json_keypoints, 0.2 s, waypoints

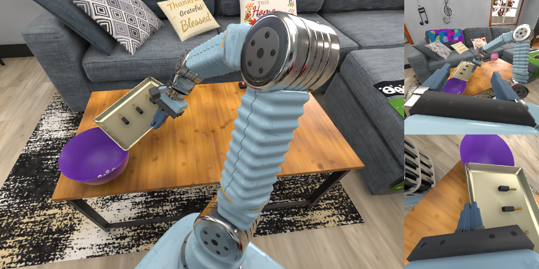R 415 -321 158, 31 49 -81, 93 1 36, 3. L 268 102 467, 34 -93 -11, -93 -31 -21, 94. Camera 15 -56 639, 40 -51 -76, -78 -62 0
{"right": {"points": [378.2, -379.9, 255.9, 404.4, -320.7, 154.2, 426.3, -320.5, 162.7]}, "left": {"points": [226.9, 214.4, 481.1, 214.9, 84.6, 455.5, 320.5, 120.2, 479.2]}}

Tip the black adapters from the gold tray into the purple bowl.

{"right": {"points": [380.8, -364.3, 258.8, 406.5, -306.6, 156.3, 425.0, -305.2, 163.6]}, "left": {"points": [226.7, 214.4, 481.3, 214.7, 84.6, 455.5, 320.4, 120.2, 479.2]}}
